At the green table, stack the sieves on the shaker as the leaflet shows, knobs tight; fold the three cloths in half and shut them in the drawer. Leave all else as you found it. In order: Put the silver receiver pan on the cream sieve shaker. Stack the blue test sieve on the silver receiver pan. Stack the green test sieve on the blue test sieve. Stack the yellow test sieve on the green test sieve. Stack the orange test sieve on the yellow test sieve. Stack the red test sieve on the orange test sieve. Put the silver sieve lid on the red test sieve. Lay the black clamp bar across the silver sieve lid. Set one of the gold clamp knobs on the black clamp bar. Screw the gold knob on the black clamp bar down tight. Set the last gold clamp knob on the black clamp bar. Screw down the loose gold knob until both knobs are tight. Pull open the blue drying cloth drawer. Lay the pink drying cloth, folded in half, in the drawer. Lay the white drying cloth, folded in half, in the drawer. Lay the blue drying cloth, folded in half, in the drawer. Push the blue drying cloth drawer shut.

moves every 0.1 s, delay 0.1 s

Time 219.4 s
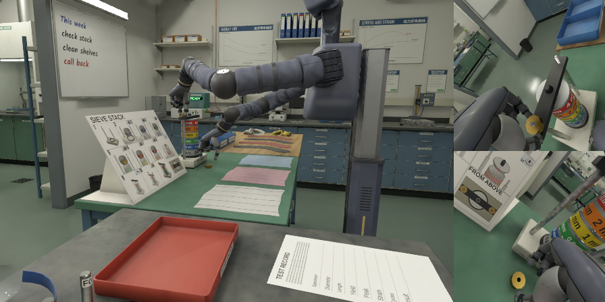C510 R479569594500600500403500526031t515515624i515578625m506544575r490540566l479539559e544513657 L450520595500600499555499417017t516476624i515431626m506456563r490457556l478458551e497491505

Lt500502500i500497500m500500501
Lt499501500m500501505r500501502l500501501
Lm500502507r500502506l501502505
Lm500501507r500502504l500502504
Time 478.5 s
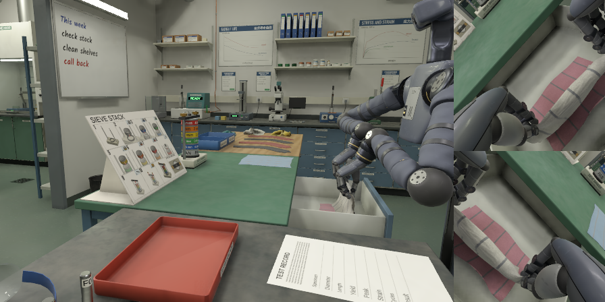C510 R623586564517599499402517506000t513539625i520550626m503550626r488547622l473549610e651531643 L610586518514599493587484454000t515460625i521448626m505450627r487453622l472451610e622554431

R497491501500500499500 L498490501
R499493500 L498492501e493497503
R499495500 L498495500
R499497500 L499497500
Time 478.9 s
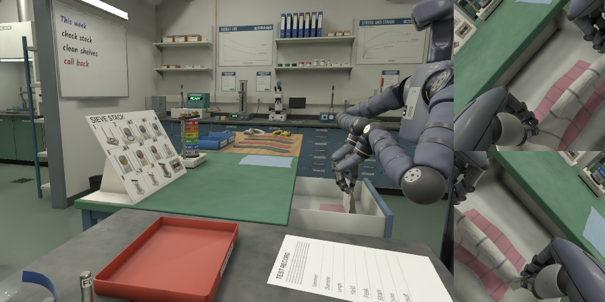C510 R622582564518598499402518506000t513539625i520550626m503550626r488547622l473549610e650529644 L609582518515599492587483454000t515460625i521448626m505450627r487453622l472451610e619553433

hold
hold
hold
hold
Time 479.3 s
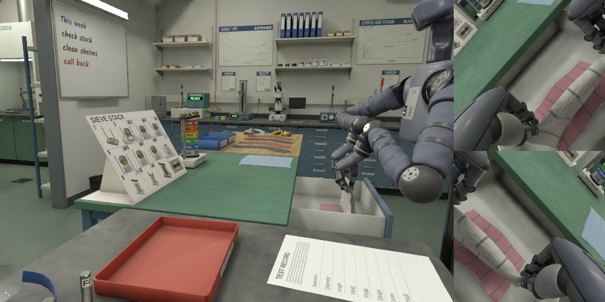C510 R622581564518598499402518506000t513539625i520550626m503550626r488547622l473549610e650528644 L609581518515599492587483454000t515460625i521448626m505450627r487453622l472451610e618553433

hold
hold
hold
hold
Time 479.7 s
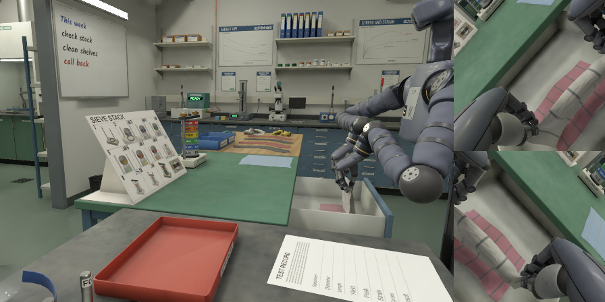C510 R622581564518598499402518506000t513539625i520550626m503550626r488547622l473549610e650528644 L609581518515599492587483454000t515460625i521448626m505450627r487453622l472451610e618553433

hold
hold
hold
hold
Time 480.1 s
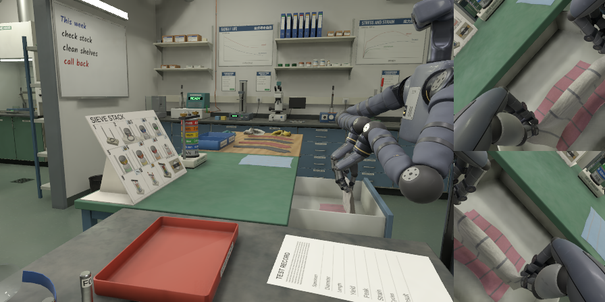C510 R622581564518598499402518506000t513539625i520550626m503550626r488547622l473549610e650528644 L609581518515599492587483454000t515460625i521448626m505450627r487453622l472451610e618553433

hold
hold
hold
hold
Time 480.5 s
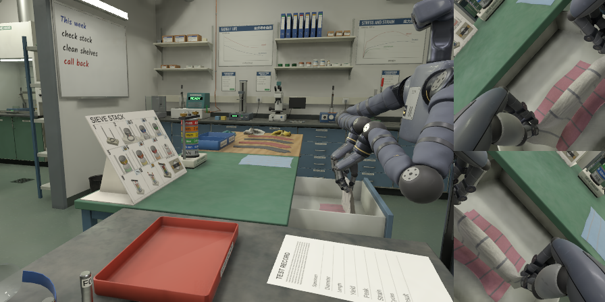C510 R622581564518598499402518506000t513539625i520550626m503550626r488547622l473549610e650528644 L609581518515599492587483454000t515460625i521448626m505450627r487453622l472451610e618553433

hold
hold
hold
hold
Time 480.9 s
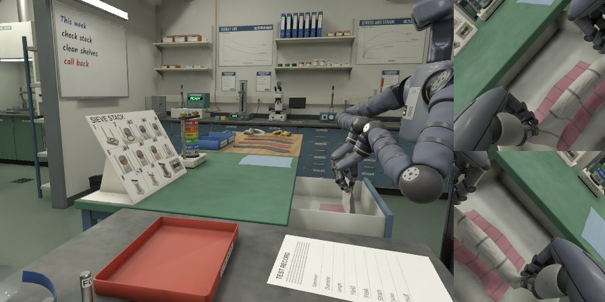C510 R622581564518598499402518506000t513539625i520550626m503550626r488547622l473549610e650528644 L609581518515599492587483454000t515460625i521448626m505450627r487453622l472451610e618553433

hold
L500501500
R500502500 L500502500
R500504500 L500504500
R500506500 L500506500
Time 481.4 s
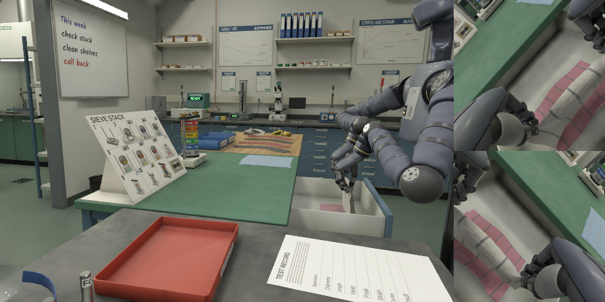C510 R622582564518598499402518506000t513539625i520550626m503550626r488547622l473549610e650529644 L609582518515599492587483454000t515460625i521448626m505450627r487453622l472451610e619553433

R499508500 L500508500500499499500
R499509500 L499509500
R497510501499499500500 L497510501
R495511501 L495511501
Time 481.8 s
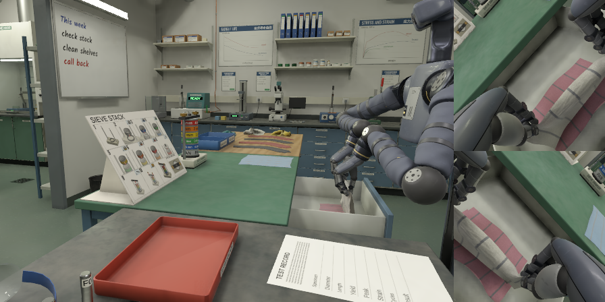C510 R621585564518598499402518506000t513539625i520550626m503550626r488547622l473549610e651530643 L609585518516598492588482455000t515460625i521448626m505450627r487453622l472451610e620554432

R494511502500500500500 L494511502
R493511502 L493511502
R492511502 L493511502500500499500
R492511501 L492511502
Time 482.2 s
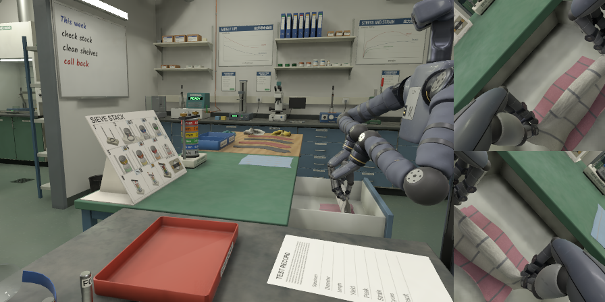C510 R619590565518598499402518505000t513539625i520550626m503550626r488547622l473549610e652531644 L606590519516598492588482455000t515460625i521448626m505450627r487453622l472451610e621554432

R492510502500500499500e498499499 L492510502
R492510502e497498499 L492510502499500500500
R492510502 L492510502
R491509503 L491510502
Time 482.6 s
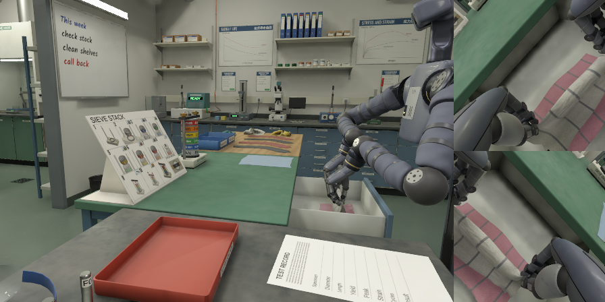C510 R615595566519598499402519505000t513539625i520550626m503550626r488547622l473549610e651531643 L603595520517598491587481455000t515460625i521448626m505450627r487453622l472451610e621554432

R491509503 L491509502
R491509502500500499500 L491509502500500499500
R491509502 L490509503
R490509503 L490509503
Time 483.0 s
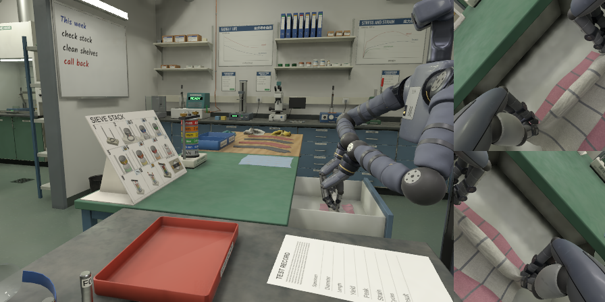C510 R611599567520598499402520505000t513539625i520550626m503550626r488547622l473549610e651532642 L599599521518598491587480455000t515460625i521448626m505450627r487453622l472451610e620554433

R490509503 L490508503
R490508502 L490508502
R490507502 L490508503500500500500
R490507503500500499500 L490508503
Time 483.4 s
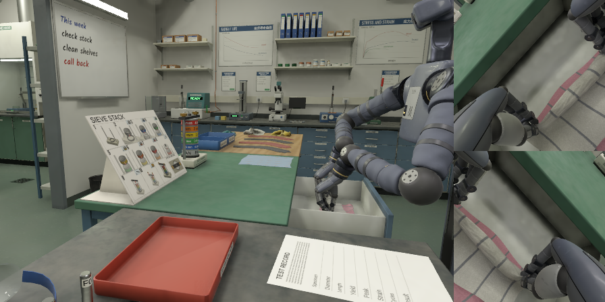C510 R607603568520598499402520505000t513539625i520550626m503550626r488547622l473549610e650533641 L594603522518598491587480455000t515460625i521448626m505450627r487453622l472451610e619555435

R489507503 L489507503
R489507503 L489507503
R490506503 L490506502500500500500
R491505502 L491505502
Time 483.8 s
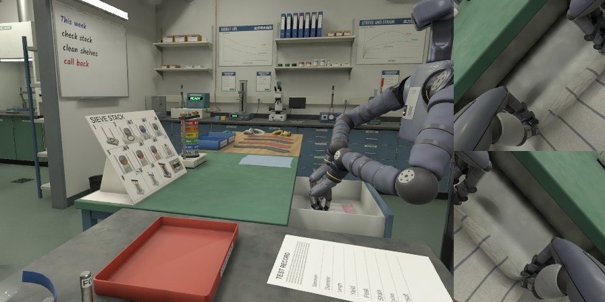C510 R602607569521598499402521505000t513539625i520550626m503550626r488547622l473549610e649533640 L589607523518598490587479455000t515460625i521448626m505450627r487453622l472451610e618555437

R493504502e496498499 L493504502e494498503
R494503502 L495502502e495498502
R496502501 L496502501
L498501500
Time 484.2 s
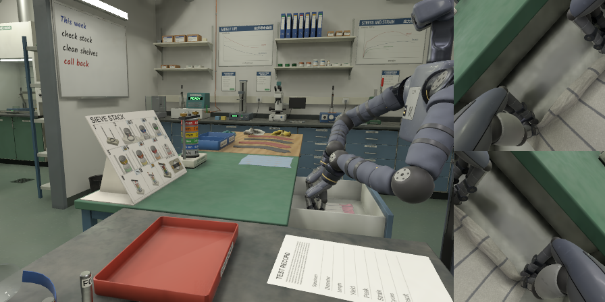C510 R598609570521598499402521505000t513539625i520550626m503550626r488547622l473549610e647533639 L586608524519598490587479455000t515460625i521448626m505450627r487453622l472451610e616555438

L499500500
R500500500
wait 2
Rt506537481i498479490 Lt504462480r500499500
R499499500500500501500t504525488i499489495m502498497r499507501l499505501 Lt503475488i499511494m499505495r500493501l499494501
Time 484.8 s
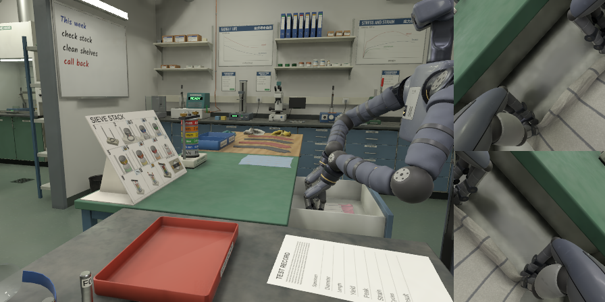C510 R598609570521598499402521505000t513539625i520550626m503550626r488547622l473549610e647533639 L585609524519598491587479455000t515460625i521448626m505450627r487453622l472451610e616555439

R499499501500500502500t502500498i500510501m501513500r499520502l498514501 L500499500501500501500t501500497i500492499m499486500r499482501l498482501
R499499501500501502500t501481500i500520500m501520501r500525500l500526500 L499499500501500502500t500520500i500480500m499477501r500476500l500479500
R499499501500501502500t502477500i501523499m500516499r500521500l500522499 L499499500501500502500t500524500i499480500m500482499l501480499
R499499500500500503500m500514500r501510498l501512499 L499498500501500502500i499484500m500487498r501492499l502489499
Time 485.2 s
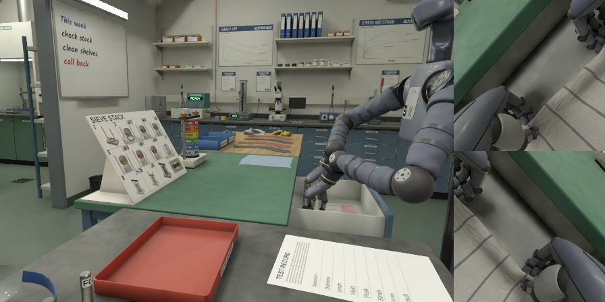C510 R597608571518598499402518506018t515531624i521563626m504565626r487568623l471568611e648533640 L585608525517598492587481455019t516468624i521435626m504433627r487433623l471432610e617555438

R499499500500500503500t500493500i500507500m500507500r501504499l501505499 L499498500501500503500t500508499i500494499m500495498r501495499l501494499
R499498500500500502500 L499499501501500503500t500501500i500499500
R499498501500500502500m500501500r500501500 L499499501501500502500r500497500
R499499501500500503500 L499499500501500502500
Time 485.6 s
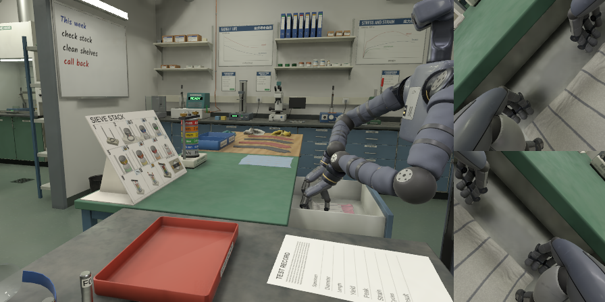C510 R597608571515599499401515506041t515519624i521575626m504574626r488575622l473576609e649533640 L584608525513599493588485455041t515481624i521425625m504425625r488426621l472424609e617555437

L499499500
R499499500
hold
hold
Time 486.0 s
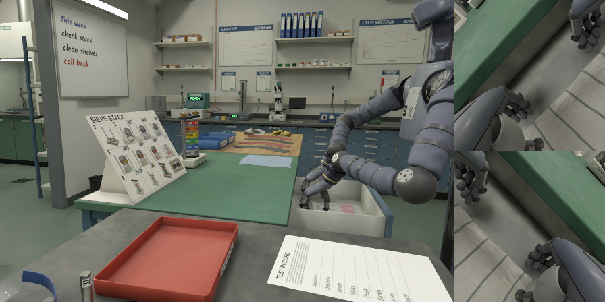C510 R596607571512599499401512506040t515519625i521574626m504574625r488575622l473577609e649534640 L584608525511599494588487455040t515481624i521426626m504425625r488425622l472423609e618555437

hold
R501497500500500501500t500493500i500508500m500508500r500508500l500508500 L500497500501500501500t500508500i500492500m500492500r500492500l501494500
R501493500500500503500t500490500i500510500m500510500r500510500l500509500 L500493500502500502500t500510500i500490500m500490500r500490500l500491500
R501488499501500504500 L500487499502500504500l500492500
R502483499501500505500l500503500 L501482499502501505500l500495500
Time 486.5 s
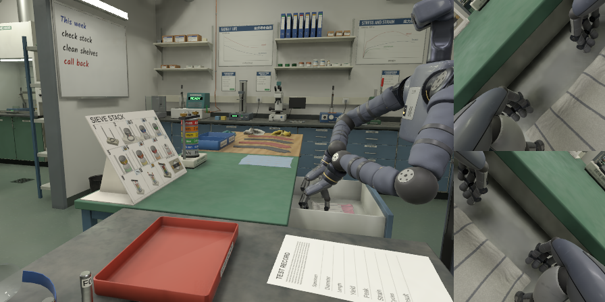C510 R596606571510599499401510506052t515514625i521581626m504581626r488581622l472583609e650533641 L584606525510599495588489455052t515486625i521419626m504419625r488419622l473418609e618555436

R504479499501500505500l500502500 L503479498503501505500
R505478499501500505500l500501500e501492506 L505478498503500504500
R507478498 L508478498502500503500
R509479498500499502500 L509479498
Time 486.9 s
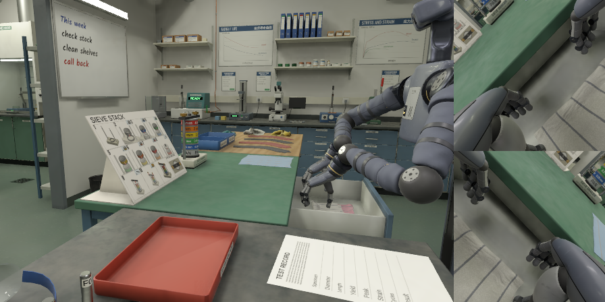C510 R597597571503600500400503506060t515509625i521584626m504584625r488585622l472587609e651531643 L585597524503600499589497454060t515490625i521416626m504416625r488416622l473413609e619553433

R509478498 L509479498500500501500
R509478498500500501500 L508478498500500502500
R506478498 L506477498
R504477499 L504477498e491494501
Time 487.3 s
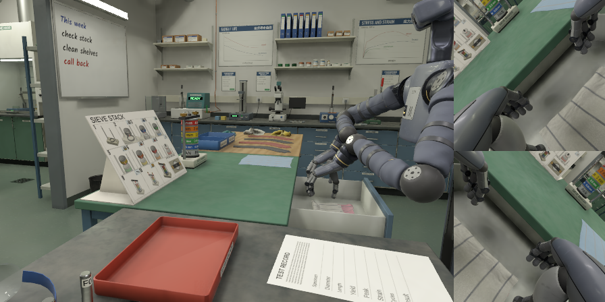C510 R601587570500600500400500506060t515509625i521584626m504584625r488585622l472587609e652528645 L588588524500600500589501454060t515490625i521416626m504416625r488416622l473413609e618552432

R503477499500500500500 L502477499
R502477499e495489502 L502477499
R502478499e494488502 L502478500
R501481499 L502481500
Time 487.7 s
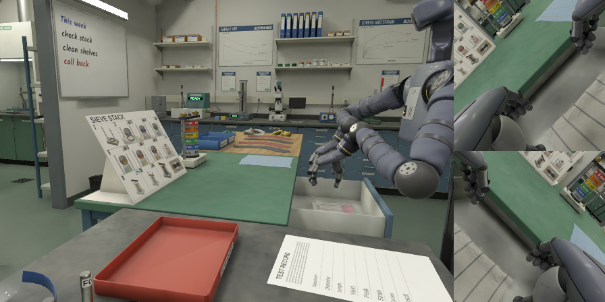C510 R603577569500600500400500506060t515509625i521584626m504584625r488585622l472587609e650524646 L590577523499600500589501454060t515490625i521416626m504416625r488416622l473413609e614550433

R501487500 L501486500
R501492500 L500491500
R500496500 L500496500
hold
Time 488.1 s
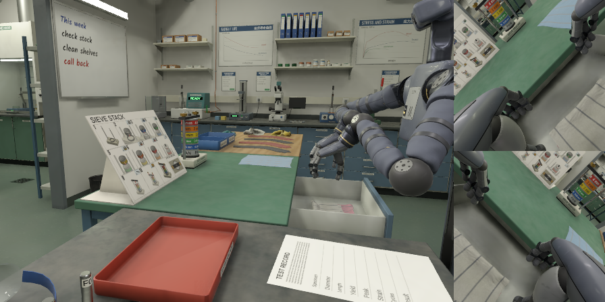C510 R603571569500600500400500506060t515509625i521584626m504584625r488585622l472587609e649521646 L590571523499600500589501454060t515490625i521416626m504416625r488416622l473413609e612549434

hold
hold
B500500495
B500500481
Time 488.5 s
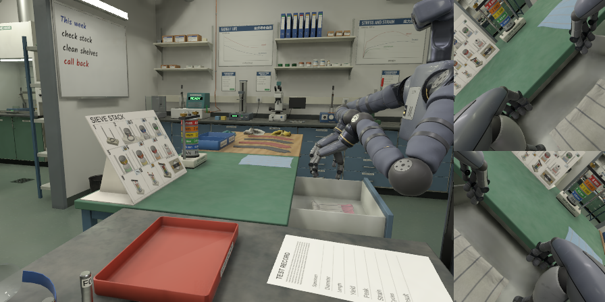C510 R603571569500600500400500506060t515509625i521584626m504584625r488585622l472587609e649521646 L590570523499600500589501453060t515490625i521416626m504416625r488416622l473413609e612549434

B500500463
R501500502 L500499502 B500500449
B500500444
B500500449
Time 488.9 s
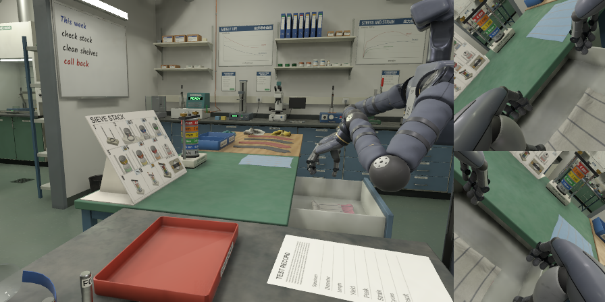C510 R610571580500600500402500518060t515509625i521584626m504584625r488585622l472587609e661521650 L591570536499600500582501443060t515490625i521416626m504416625r488416622l473413609e604549443

B500500461
B500500479
hold
R499500499 L500501498
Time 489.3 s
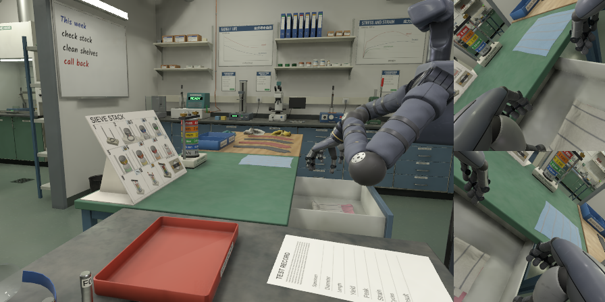C510 R616571588500600500404500528060t515509625i521584626m504584625r488585622l472587609e678521653 L593570546499600500576501435060t515490625i521416626m504416625r488416622l473413609e594549455

hold
L500500500
hold
hold
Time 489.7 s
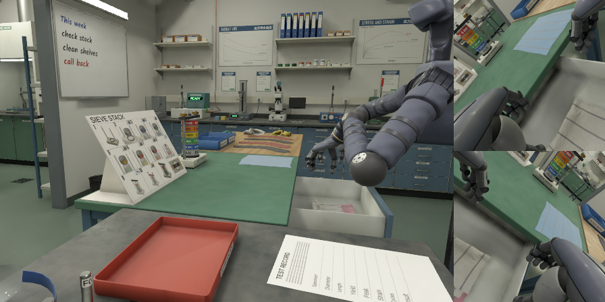C510 R616571588500600500404500527060t515509625i521584626m504584625r488585622l472587609e677521653 L593571545499600500576501435060t515490625i521416626m504416625r488416622l473413609e595549454

hold
R498500502t500495500i500506500m500506500r500506500l500505499 L499500502t500505500i500495500m500495500r500495500l500498500
R496499504500499500500t500490500i500510500m500510500r500510500l500508498 L497499504500499500500t500510500i500490500m500490500r500490500l500494498
R493499509l500507498 L495499508500498500500l500494498
R490499513500498500500 L492499513500497500500l500495498
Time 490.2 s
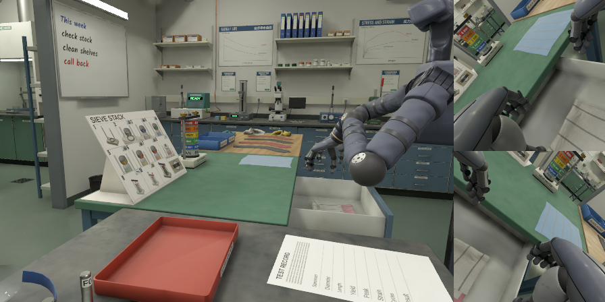C510 R615571588500600500404500527070t515505625i521590626m504590626r487590622l472592608e678521653 L592570546499600500577501436069t515495625i521411626m504411625r488411622l472410609e594549455

R486498518500497500500l500502499 L489498518500497500500r500498500
R482497521500496500500 L486497521500496500500
R479497524500496500500 L484497524500495500500
R477497526500496500500 L483497526500495500500l500498499
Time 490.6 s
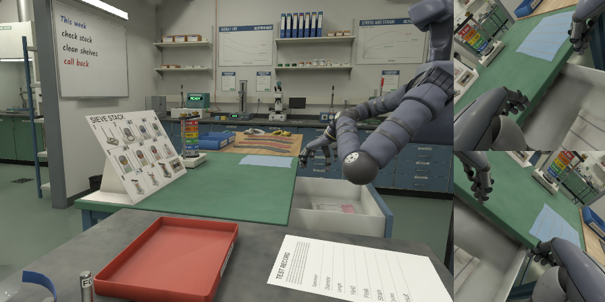C510 R608570596500600500403500523080t515499625i521594626m504594625r487594622l472594607e681517656 L588570553500600500580500440079t515500624i521406626m504406625r487405622l473406608e593550464

R477497527500495500500e505487505 L482497527500495500500
R477497527500495501500e503487504 L482496527500495500500
R477496526500496501500 L483496526500495500500
R477497526500496500500 L483497526500494501500
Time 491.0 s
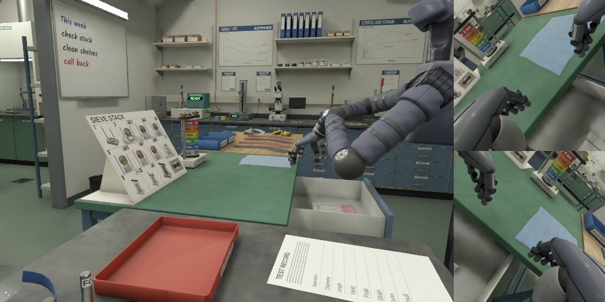C510 R598569608500600500401500515080t515499625i521594626m504594625r487594622l473594608e683512658 L580568565500600500584500446080t515501624i521406626m504406625r487405622l473407608e590550478

R477497526500495500500 L482498526500494501500
R477497527500495501500 L482499526501495500500e496492525
R477498527500497501500 L482500526
R478500526500498500500 L482502526
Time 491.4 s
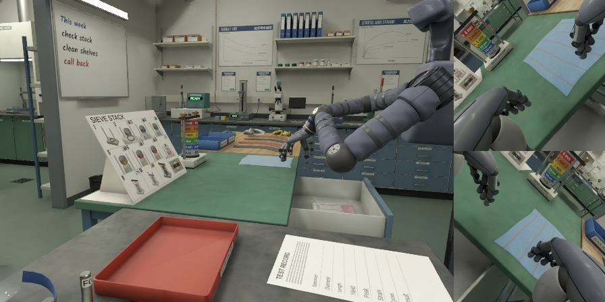C510 R588567620500600500400500508080t515499625i521594626m504594625r487594622l473594608e682510658 L572567577500600500589500454080t515501624i521406626m504406625r487405622l473407608e589548490

R478502526500498500500 L481503525
R478503527 L480503525
R479504528 L481504525
R479504527e486499495 L481503525
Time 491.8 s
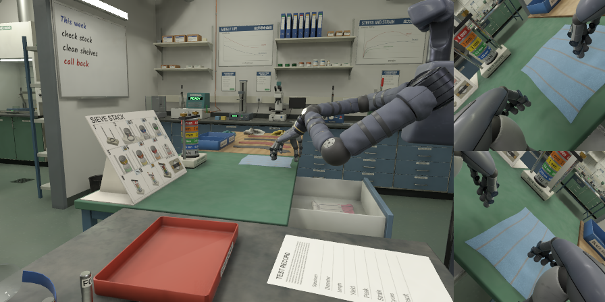C510 R578568632500600500400500505080t515499625i521594626m504594625r487594622l473594608e678509657 L563569589501600500589499454080t515501624i521406626m504406625r487405622l473407608e588544500

R479505527e485500494 L481504525
R478505527e484501493 L481504525
R478505527 L481504525
R479504527 L481504525
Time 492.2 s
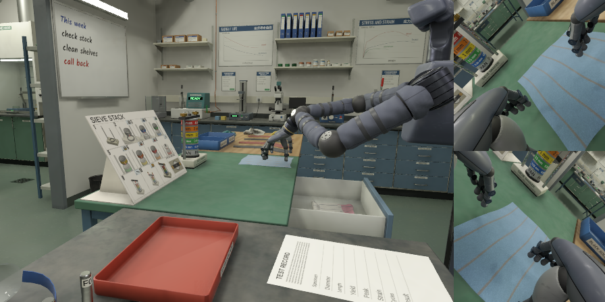C510 R568570644500600500400500505080t515499625i521594626m504594625r487594622l473594608e671510654 L555571600501600500589500454080t515501624i521406626m504406625r487405622l473407608e589539510

R481504525 L482504524e501480524
R482504523 L484503521e498476521
R485503519 L487502516e498478518
R489502514 L490502513e500482515
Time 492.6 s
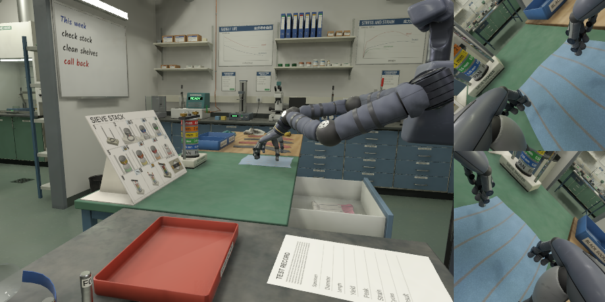C510 R559572656500600500400500505080t515499625i521594626m504594625r487594622l473594608e662511649 L547572611500600500589499454080t515501624i521406626m504406625r487405622l473407608e590531521

R493501510 L493501509e500487511
R496501506 L496500505e500492506
R498500502
L500499500
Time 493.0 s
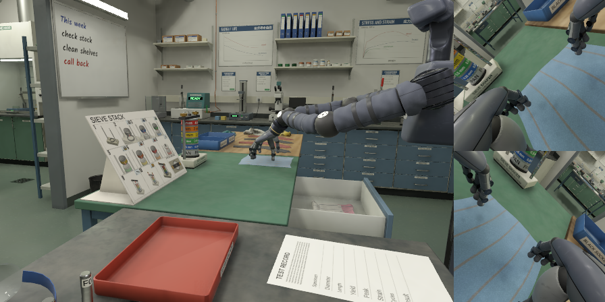C510 R556573660500600500400500506080t515499625i521594626m504594625r487594622l473594608e657512645 L543573615500600500589500454080t515501624i521406626m504406625r487405622l473407608e590525526

hold
hold
R500501501 L500501500
R500503501 L500503500e498497501
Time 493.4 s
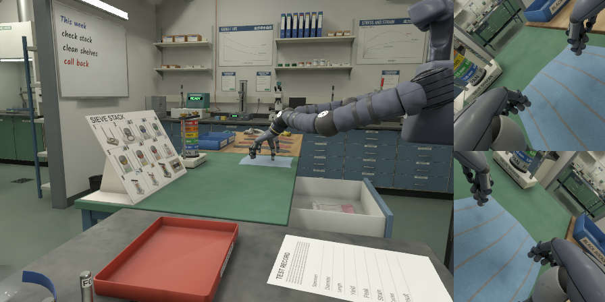C510 R556573661500600500400500506080t515499625i521594626m504594625r487594622l473594608e657512645 L543573615500600500589500454080t515501624i521406626m504406625r487405622l473407608e590524526

R500505500 L501506500e497496501
R500507499 L500508500e499498501
R500508499500500501500 L500508500500499500500e501499502
R500508500 L500507500e501499502
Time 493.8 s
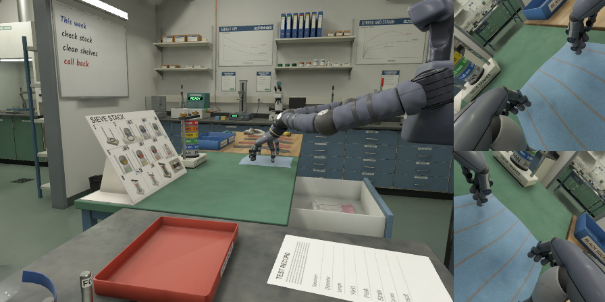C510 R556576661500600500400500506080t515499625i521594626m504594625r487594622l473594608e656513645 L543576615500600500589500454080t515501624i521406626m504406625r487405622l473407608e589523526

R500507500 L500506500e499498501
R500504500 L500504500e499498501
R500501500
hold
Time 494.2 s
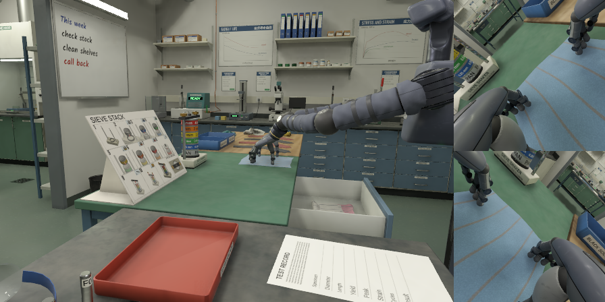C510 R556578661499600500400499506080t515499625i521594626m504594625r487594622l473594608e656515644 L543578616500600500589500455080t515501624i521406626m504406625r487405622l473407608e589523527

R500500499
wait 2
R500501500 L500502500
R500503500 L500503500
R500504500 L500503500
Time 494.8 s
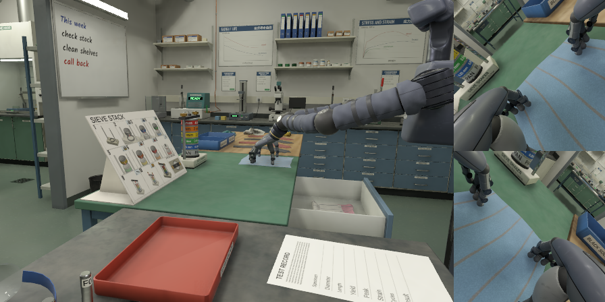C510 R556578661499600500400499506080t515499625i521594626m504594625r487594622l473594608e656515644 L543579616500600500589500455080t515501624i521406626m504406625r487405622l473407608e589523527

R500504500 L500504500
R500505500 L500504500499500500500m501500501
Rt501501500
R500506500
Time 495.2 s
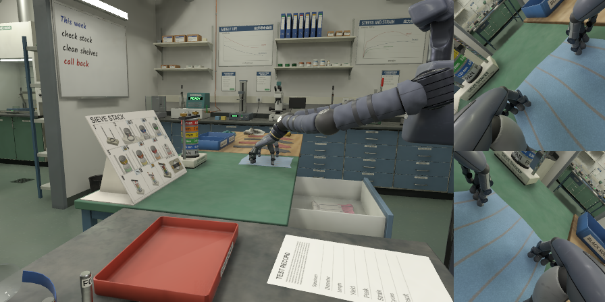C510 R555579661499600500400499506080t514498624i521594626m504594625r487594622l473594608e656515643 L543579616499600500589501455080t515500624i521406626m503405625r487405622l473407608e590523527

Rm501501500 L500505500t500501500
Rt501502500
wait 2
R500507500
hold
Rt502503501
Rm501502501
hold
Rt502503501 Lm502501501
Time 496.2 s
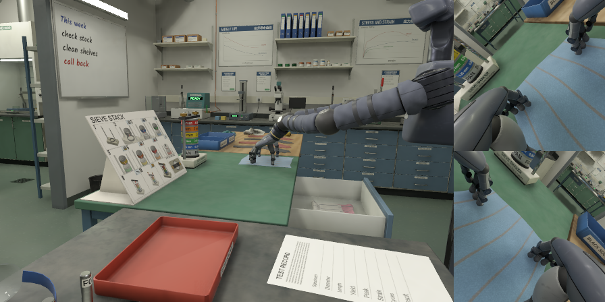C510 R555579661499600501400499506080t515498624i521594626m504594625r487594622l473594607e655516643 L544579615499600500589501455079t515500625i521406626m504405625r487405622l473407608e590523527

R500507500t502504500m501502500
Lt499502499
Lm501501500
Rt501507500i500497499m500497500r500496500l500495502 Lt499497500i500503500m501504500r500503500l499505501
Rt500508500m500495500r500495500 Lt500494500i500504500m500505500r500504500l499506501
Rt500503501i500496500l500495501 L500505500t500493501i500504500r500504500l499505501
R500506500i500494500m500495500r500495500l500496500 Li500504500r500504500
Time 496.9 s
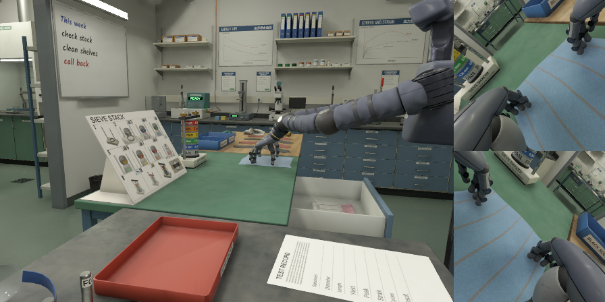C510 R556579661499600501400499506078t515500624i521591625m504594625r488591622l473589609e656516643 L543579615499600500589501455077t515499624i521409626m504406625r488408622l473415610e590523527

Ri500493500m500495500r500495500l500496500 Lt500493500i500504500m500501500r500504500
Rt501502500m500495500r500495500l500495500 Lt500495500i500504500r500505500
R501507501t501501500i500494500m500495500r500495500l500495500 Lt500495500i500504500r500505500
Ri500494500m500495500r500495500l500496500 Lt500494500i500504500m500501500r500505500
